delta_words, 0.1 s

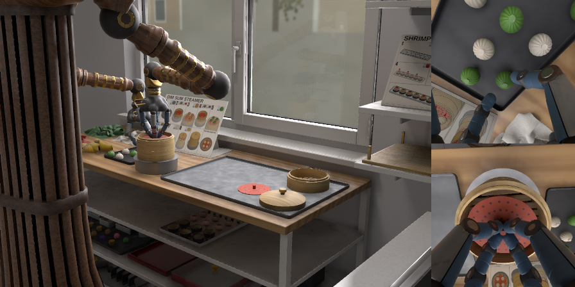R -273 506 2162, 0 100 0, -2 0 100, 8, tips 0 -14 179, 13 0 179, 0 14 179, -14 0 179. L -387 616 2472, 3 100 -4, -76 0 -65, 43, tips 0 31 179, 146 0 158, 0 -32 179, -146 0 157. Base. Camera 670, 0 25 97, 100 0 0

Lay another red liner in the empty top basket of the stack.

R down 16 tipaway 0 close 8t500503498i494499497m501496498r503499498 L down 16 tipaway 0 open 1i499500501m500500500r500500501 B500500500
